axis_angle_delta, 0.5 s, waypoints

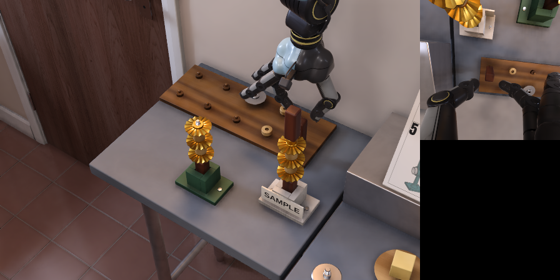R 741 -338 1004, 0 1 -100, -18 98 1, 40, tips 0 -34 175, 30 119 162, 0 29 177, -30 124 158. Camera -74 -903 1952, 48 50 -73, 68 -73 -6

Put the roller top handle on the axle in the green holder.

position: 0.0 0.0 -0.8; rotation: -0.64 -0.71 0.29 0.5; gripper: 4.4; thumb: 0.0 0.0 0.0; index: 0.0 0.6 -0.6; middle: 0.0 0.3 0.1; ring: 0.0 0.1 -0.1
